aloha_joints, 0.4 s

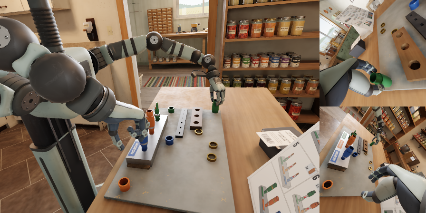R joints 157 69 42 115 56 -31 -89, 429 -272 217, 0 1 -100, 58 81 1, 34, tips 13 16 105, 20 62 105, 5 62 105, -8 34 56. L joints 107 24 10 48 -29 -47 -56, 649 258 67, 0 0 -100, -52 85 0, 33, tips 13 -16 105, 20 -62 106, 5 -62 105, -8 -34 56. Torso joints 727. Base. Camera 582 -566 460, -23 86 -45, 97 22 -8
[1.876, 0.412, 0.182, 0.843, -0.506, -0.816, -0.975, 0.41, 0.013, -0.016, 0.105, 0.020, -0.062, 0.106, 0.005, -0.062, 0.105, -0.008, -0.034, 0.056, 2.741, 1.212, 0.733, 2.005, 0.972, -0.547, -1.557, 0.42, 0.013, 0.016, 0.105, 0.020, 0.062, 0.105, 0.005, 0.062, 0.105, -0.008, 0.034, 0.056, 0.727, 0.000, 0.000, 0.000]

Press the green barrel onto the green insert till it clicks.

[1.873, 0.412, 0.186, 0.836, -0.506, -0.821, -0.974, 0.31, 0.013, -0.021, 0.105, 0.020, -0.057, 0.106, 0.005, -0.059, 0.105, -0.008, -0.034, 0.056, 2.741, 1.212, 0.733, 2.006, 0.972, -0.547, -1.557, 0.42, 0.013, 0.016, 0.104, 0.020, 0.062, 0.106, 0.005, 0.062, 0.106, -0.008, 0.034, 0.056, 0.727, 0.000, 0.000, 0.000]
